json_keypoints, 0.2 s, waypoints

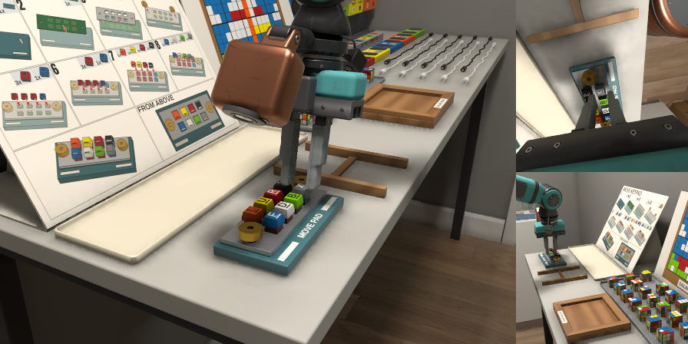R 423 468 56, -9 19 -98, -90 -44 0, 20. Camera 20 819 293, 74 -54 -40, -59 -81 -1
{"arm": {"points": [434.3, 446.1, 172.9, 441.4, 477.3, 55.5, 405.1, 459.3, 55.6]}}

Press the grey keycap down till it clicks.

{"arm": {"points": [433.8, 445.3, 174.8, 440.9, 476.6, 57.5, 404.7, 458.7, 57.4]}}
